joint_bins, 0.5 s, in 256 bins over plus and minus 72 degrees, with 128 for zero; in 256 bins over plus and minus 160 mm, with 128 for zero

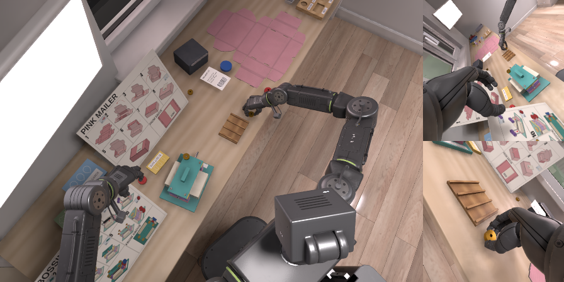R joints 78 73 -104 91 110 -32 -39, 505 -366 17, 0 0 -100, 76 65 0, 16, tips 11 24 105, 21 53 106, 5 52 105, -8 34 49, -18 34 44. L joints 130 63 -112 106 128 -66 -30, 462 206 324, 0 1 -100, -35 94 1, 40, tips 12 -13 104, 20 -66 105, 6 -66 105, -8 -34 55, -18 -33 50. Torso joints 674. Base. Camera 165 183 1178, 28 -26 -92, -64 -76 2

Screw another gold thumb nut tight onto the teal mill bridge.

142 125 127 153 109 118 153 5 129 132 126 127 125 127 128 128 128 128 129 127 128 129 127 128 128 128 128 128 128 128 126 128 128 128 128 128 128 128 128 128 128 128 128 128 128 128 129 128 128 128
